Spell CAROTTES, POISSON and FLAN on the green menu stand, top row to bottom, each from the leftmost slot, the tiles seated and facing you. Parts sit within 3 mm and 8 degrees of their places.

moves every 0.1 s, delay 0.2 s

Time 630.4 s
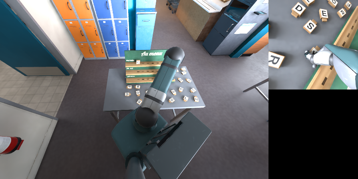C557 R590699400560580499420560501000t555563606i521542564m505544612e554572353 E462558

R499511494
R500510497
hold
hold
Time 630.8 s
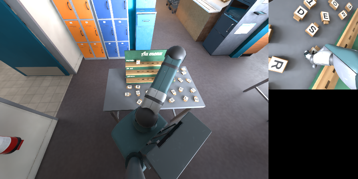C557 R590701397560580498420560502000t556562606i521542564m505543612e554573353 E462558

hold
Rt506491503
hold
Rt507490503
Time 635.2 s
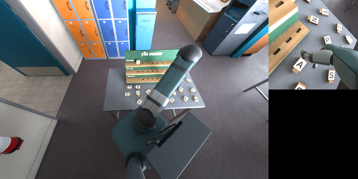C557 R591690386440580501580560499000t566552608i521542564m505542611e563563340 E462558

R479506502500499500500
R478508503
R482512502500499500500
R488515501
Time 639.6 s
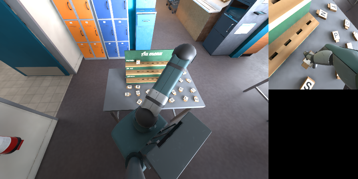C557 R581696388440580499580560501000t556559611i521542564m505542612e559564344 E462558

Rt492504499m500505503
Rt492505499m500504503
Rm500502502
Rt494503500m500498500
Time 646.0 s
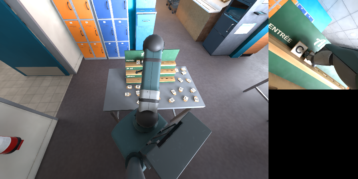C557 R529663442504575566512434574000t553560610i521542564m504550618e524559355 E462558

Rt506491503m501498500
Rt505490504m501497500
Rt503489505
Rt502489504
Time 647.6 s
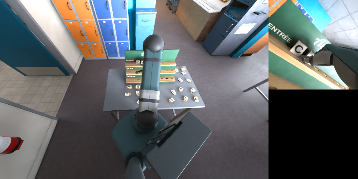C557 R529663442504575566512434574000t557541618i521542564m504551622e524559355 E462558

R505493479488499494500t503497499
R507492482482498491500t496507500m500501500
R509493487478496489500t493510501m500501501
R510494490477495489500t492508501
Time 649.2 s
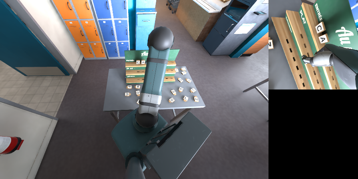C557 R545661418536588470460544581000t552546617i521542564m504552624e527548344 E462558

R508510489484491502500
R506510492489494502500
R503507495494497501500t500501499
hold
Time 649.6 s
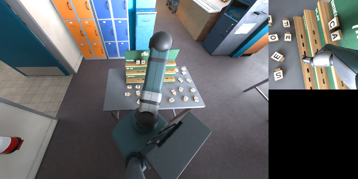C557 R549664413539580455448559562000t552547616i521542564m504552624e530555350 E462558

Rt500501499
Rt500502499
B500500499
B497500491
B492500475
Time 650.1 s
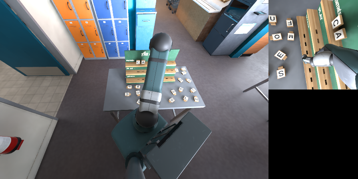C557 R549665413539580454448560560000t552549615i521542564m504552624e531556350 E462558

B487501456
R503499499 B483501441
B480501432
B478501429
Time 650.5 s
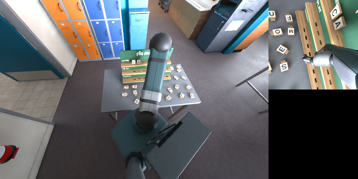C557 R549665413539580454448560560000t552549614i521542564m504552624e531556350 E462558

B479501430
B482501437
B486501450
B490501468
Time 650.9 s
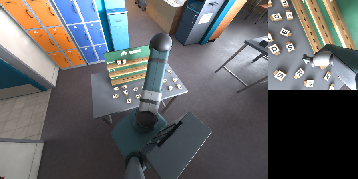C557 R549665413539580454448560560000t552549614i521542564m504552624e530556351 E462558

hold
R498500500
hold
hold
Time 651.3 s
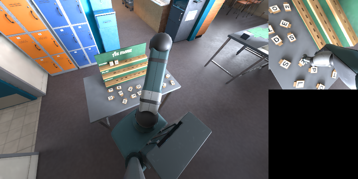C557 R549665413539580454448560560000t552549614i521542564m504552624e530556351 E462558

hold
hold
hold
R501510503
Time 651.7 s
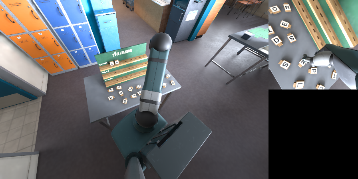C557 R549665413539580454448560560000t552549614i521542564m504552624e531556350 E462558

R503520505
R505531508500501500500
R506537510
R506539511500501500500
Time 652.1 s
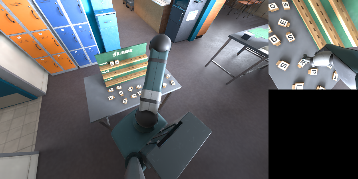C557 R550672415539580454448560560000t552549614i521542564m504552624e532561354 E462558

R506536510
R505529507
R503521505
R502511503
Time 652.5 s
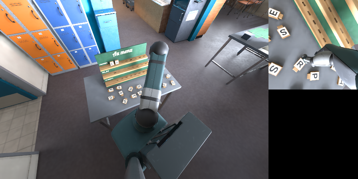C557 R552687418538579453449561561000t552549614i521542564m504552624e534572361 E462558

R501504501
hold
hold
hold
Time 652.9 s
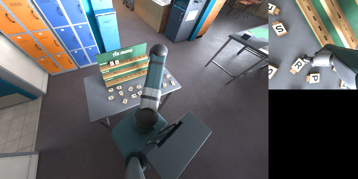C557 R553690419539580453449560561000t552549614i521542564m504552624e535575362 E462558

Rt503503498i499500499m500493495
hold
Rt503502498i500500499m500494495
Rt503501498m500497496
Rt503501498m501497496
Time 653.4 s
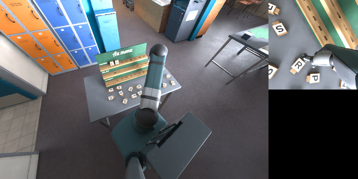C557 R553690419539580454449560561000t556552612i521542563m504545618e535575362 E462558

Rt503501498m501498496
Rt503501498m500498496
hold
Rt502501498
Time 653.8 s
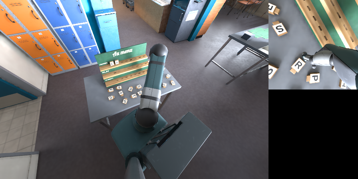C557 R553690419539580454449560561000t559553610i521542563m505542613e535575362 E462558

Rt502501498
Rt502501498
Rt502502498
R500500499t501498500
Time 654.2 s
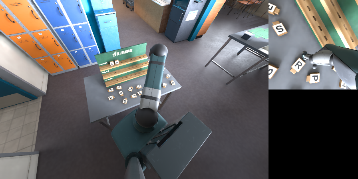C557 R553690419539580454449560561000t562554608i521542563m505541612e535575362 E462558

R504501493500501500500
R508503487t501498500
R511505482500501500500t500499500
R511507480500501500500
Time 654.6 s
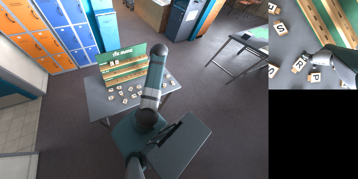C557 R555691417538580453449560561000t563553607i521542563m505541612e536573361 E462558

R510511483
R508515488500501500500
R504516493
R501515497
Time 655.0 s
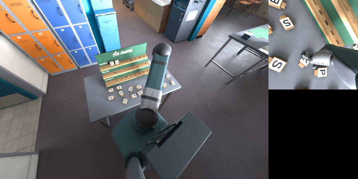C557 R559695410538580453450560562000t563553607i521542563m505541612e539572360 E462558

R500512499
R500509500
R499506500
R498504499
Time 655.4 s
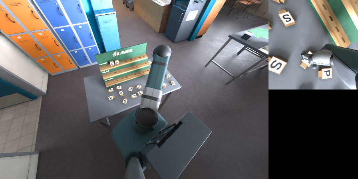C557 R559700409537580453450560562000t563553607i521542563m505541612e539576361 E462558

R498503498
R498502498
R499502499
R499502500
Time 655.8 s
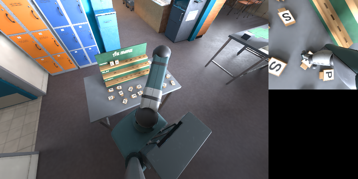C557 R558702408537580453450560562000t563553607i521542563m505541612e539576362 E462558

hold
Rm500502502
Rm500503503
Rm500505504
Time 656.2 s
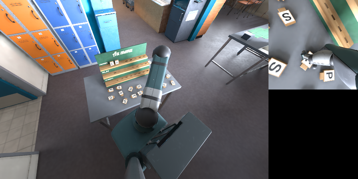C557 R558702408537580453450560562000t563553607i521542563m505540611e539576362 E462558

Rt492507501
hold
Rt492507500
Rt492508499m500504502
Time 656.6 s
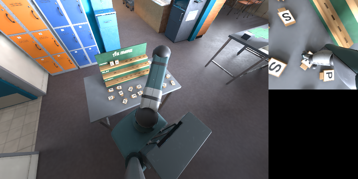C557 R558702409538580453450560562000t557557608i521542563m505541612e539576362 E462558

Rt492508499
Rt492507499
Rt492506499m500502501
Rt494504500
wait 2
R500500500
R500497500t494505499m500501501
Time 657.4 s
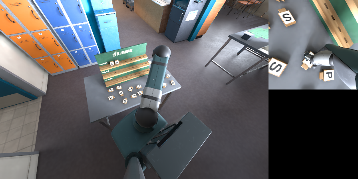C557 R558702409537580453450560562000t555559609i521542563m505542612e539576362 E462558

R500493500
R500489500
R500487500
R500487500
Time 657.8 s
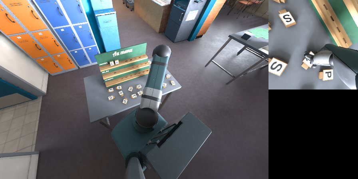C557 R558699408538580453450560562000t555560609i521542563m505544614e539574361 E462558

R500491500
hold
hold
hold
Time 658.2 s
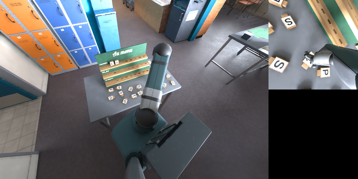C557 R558696408538580453450560562000t555560609i521542563m505544614e538572360 E462558

Rt494503501m500505503
hold
Rm500505503
Rm500503502
Rm500500501
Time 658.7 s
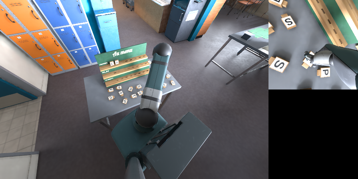C557 R558696408537580453450560562000t554561610i521542563m505550617e538572360 E462558

Rm500497500
hold
hold
hold
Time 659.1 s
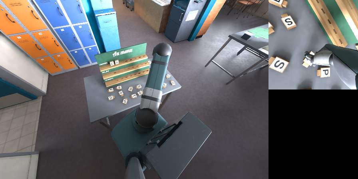C557 R558696408537580453450560562000t553561610i521542563m504551619e538572360 E462558

R497492501501500500500
R492484503503501499500
R483476506507503498500
R473473508511504498500
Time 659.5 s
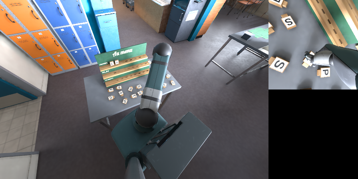C557 R557693409538580454451559563000t553561610i521542563m504551619e537569358 E462558

R465471512514506498500
R459471513516507499500
R456472514518507501500
R455473514519507502500
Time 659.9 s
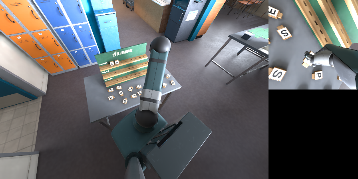C557 R546683413537586465457550575000t553561610i521542563m504551619e529557352 E462558

R454474514520507504500
R453474514520507506500
R453475513520507508500
R453476513520506510500
